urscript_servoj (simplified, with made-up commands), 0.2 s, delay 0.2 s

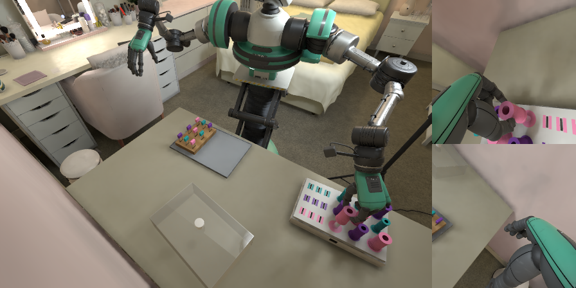R joints -4 63 48 129 74 -98 18, 382 -404 306, 0 0 -100, 100 0 0, 96, tips 15 -12 123, 21 106 124, 4 106 125, -13 107 122, -28 104 102. L joints 83 62 -78 80 55 -64 53, 625 434 151, -1 0 -100, -88 -48 1, 15, tips 15 -25 124, 15 -66 125, 7 -45 63, -10 -42 56, -22 -42 51. Torso joints 236. Base. Camera 1023 209 719, -62 -30 -73, -42 91 -2
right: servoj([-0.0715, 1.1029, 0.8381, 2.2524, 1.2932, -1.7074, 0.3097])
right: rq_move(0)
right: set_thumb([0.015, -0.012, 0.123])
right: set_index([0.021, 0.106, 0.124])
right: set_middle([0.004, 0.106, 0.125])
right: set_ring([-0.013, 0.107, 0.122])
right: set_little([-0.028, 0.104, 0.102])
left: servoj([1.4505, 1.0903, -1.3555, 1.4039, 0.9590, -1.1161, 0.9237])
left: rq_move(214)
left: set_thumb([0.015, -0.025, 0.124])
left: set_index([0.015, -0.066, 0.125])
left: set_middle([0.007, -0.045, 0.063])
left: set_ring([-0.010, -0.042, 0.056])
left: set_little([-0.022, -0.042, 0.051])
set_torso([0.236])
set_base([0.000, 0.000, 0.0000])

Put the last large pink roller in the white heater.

left: servoj([1.4114, 1.0846, -1.3624, 1.3898, 0.9369, -1.0714, 0.9430])
left: rq_move(255)
left: set_thumb([0.016, -0.039, 0.121])
left: set_index([0.017, -0.053, 0.121])
left: set_ring([-0.011, -0.043, 0.056])
left: set_little([-0.021, -0.042, 0.051])
